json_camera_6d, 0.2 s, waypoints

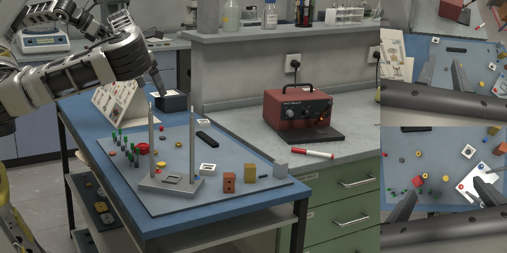R -112 -114 1269, 34 76 55, 60 28 -75, 104. L -243 -287 1511, 79 46 40, 26 33 -91, 30. Base. Camera 607, 0 -94 -34
{"right": {"position": [-0.112, -0.114, 1.269], "rotation": [0.730, -0.581, 0.361, 0.595, 0.279, -0.754], "gripper": 0.104}, "left": {"position": [-0.243, -0.287, 1.511], "rotation": [0.553, -0.821, -0.141, 0.264, 0.333, -0.905], "gripper": 0.030}, "base": [0.000, 0.000, 0.000]}

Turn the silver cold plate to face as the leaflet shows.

{"right": {"position": [-0.094, -0.114, 1.249], "rotation": [0.677, -0.543, 0.497, 0.695, 0.250, -0.674], "gripper": 0.104}, "left": {"position": [-0.243, -0.287, 1.511], "rotation": [0.554, -0.821, -0.141, 0.264, 0.334, -0.905], "gripper": 0.030}, "base": [0.000, 0.000, 0.000]}
